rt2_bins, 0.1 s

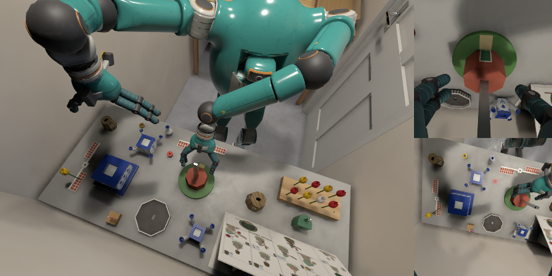R 457 -402 401, 0 0 -100, 0 100 0, 126, tips 0 -101 126, 12 101 129, -12 101 129. L 467 -198 104, 44 -11 -89, 25 97 1, 94, tips 0 56 145, 12 -55 147, -12 -55 147. Base. Camera 719 -165 832, -46 -1 -89, -8 100 3

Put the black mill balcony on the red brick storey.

0 132 129 118 128 128 128 0 128 135 135 128 120 133 128 120 133 122 136 131 128 128 128 63 128 128 128 128 128 128 128 128 128 128 128 128
